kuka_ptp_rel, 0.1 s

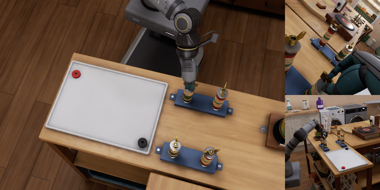R joints 29 46 94 101 -75 59 67, 445 304 133, -4 15 -99, 95 30 0, 3, tips 13 28 104, 13 51 105, 6 37 55. Torso joints 473. Base. Camera 920 394 1107, -35 -20 -92, -45 89 -2

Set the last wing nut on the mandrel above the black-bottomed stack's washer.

PTP_REL {A1 0.29, A2 -0.01, A3 0.04, A4 0.39, A5 -0.09, A6 -0.20, A7 0.16}
GRIP(4.2)
SET_index({index_x -1.0, index_y 1.1, index_z 0.0})
